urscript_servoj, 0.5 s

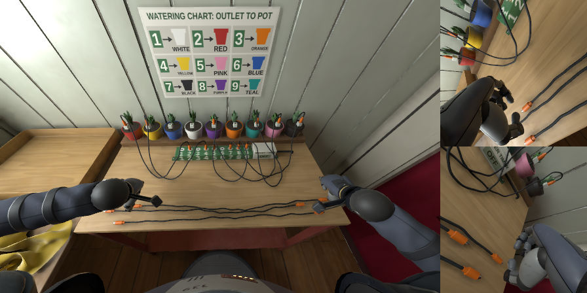R joints -36 59 15 138 18 -70 30, 368 -409 55, 3 -36 -93, 100 3 2, 10, tips 17 29 107, 17 65 108, 6 44 74, -10 40 66, -22 39 60. L joints 52 74 -82 143 30 -91 64, 340 317 55, -20 37 -91, -98 -3 21, 10, tips 18 -29 107, 18 -64 108, 7 -43 74, -10 -40 66, -21 -39 60. Torso joints 682. Base. Head 0 48. Camera 129 0 591, 67 0 -74, 0 -100 0
servoj([-0.6282, 1.0310, 0.2642, 2.4025, 0.3208, -1.2218, 0.5226]) # right
rq_move(228) # right
set_thumb([0.017, 0.029, 0.107]) # right
set_index([0.017, 0.065, 0.108]) # right
set_middle([0.006, 0.044, 0.074]) # right
set_ring([-0.010, 0.040, 0.066]) # right
set_little([-0.022, 0.039, 0.060]) # right
servoj([0.9027, 1.2944, -1.4251, 2.4908, 0.5309, -1.5842, 1.1241]) # left
rq_move(229) # left
set_thumb([0.018, -0.029, 0.107]) # left
set_index([0.018, -0.064, 0.108]) # left
set_middle([0.007, -0.043, 0.074]) # left
set_ring([-0.010, -0.040, 0.066]) # left
set_little([-0.021, -0.039, 0.060]) # left
set_torso([0.682])
set_base([0.000, 0.000, 0.0000])
set_head([-0.0016, 0.8374])

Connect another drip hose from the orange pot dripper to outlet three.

servoj([-0.6026, 1.0117, 0.1607, 2.3672, 0.1957, -1.2041, 0.5246]) # right
set_thumb([0.017, 0.030, 0.107]) # right
set_index([0.017, 0.065, 0.107]) # right
set_ring([-0.010, 0.041, 0.066]) # right
set_little([-0.021, 0.039, 0.059]) # right
servoj([0.8513, 1.2133, -1.5630, 2.4760, 0.2284, -1.6977, 1.1765]) # left
rq_move(231) # left
set_index([0.018, -0.065, 0.108]) # left
set_ring([-0.010, -0.040, 0.065]) # left
set_torso([0.683])
set_base([0.000, 0.000, -0.0003])
